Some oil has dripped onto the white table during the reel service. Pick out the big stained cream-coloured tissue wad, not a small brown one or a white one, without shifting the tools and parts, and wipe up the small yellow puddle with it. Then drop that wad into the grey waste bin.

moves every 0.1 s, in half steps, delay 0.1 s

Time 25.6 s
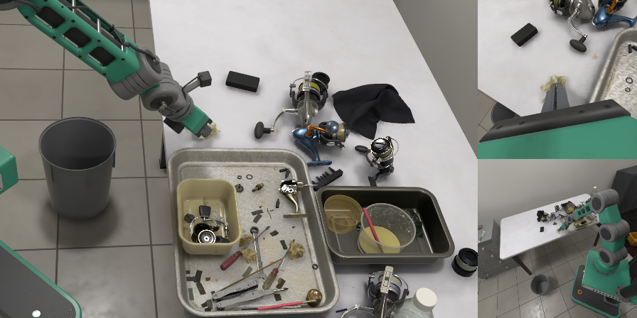C546 R519770527543580543571500429002e428650481

R483500496
R482500500
R483500504
R485500510
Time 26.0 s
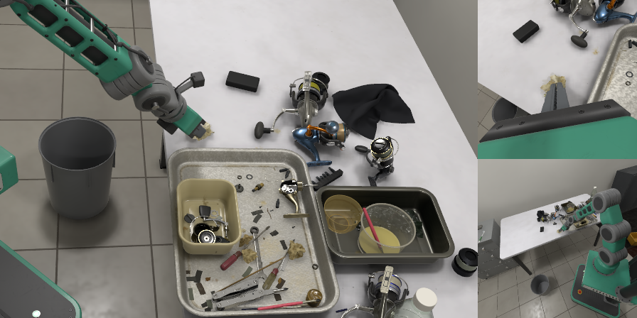C546 R515770526543580543571500429002e425649481

R485498513
R489484509
R492470509
R482460525503500497500
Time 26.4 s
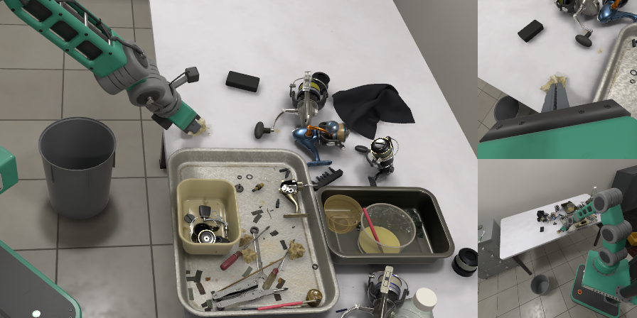C546 R513768528543580543571500429002e423647481

R465460549506500495500
R454462567508500491500
R452472568508500491500
R461482556508498494500
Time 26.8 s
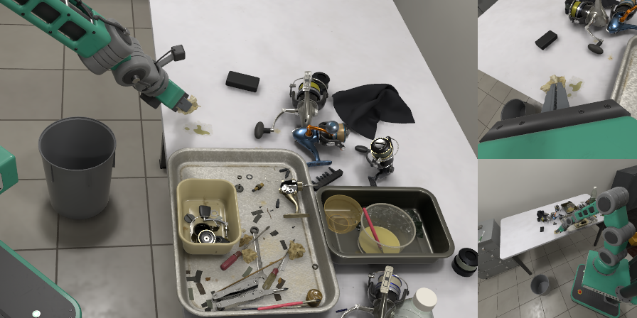C546 R505760539547576546570500429002e414643483

R472490539
R485496520
R495498507502500499500
hold
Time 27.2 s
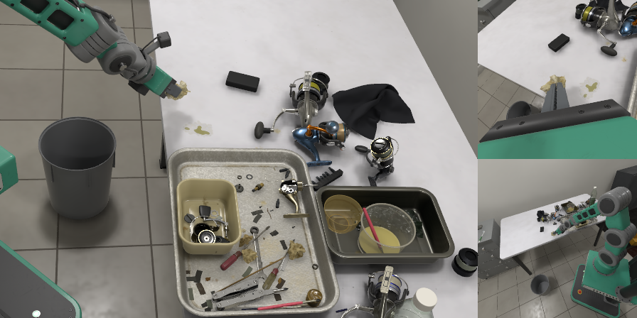C546 R500758546548574548571500429002e410642484

hold
R507504489498500501500
R515510474495500504500
R526518456495500507500
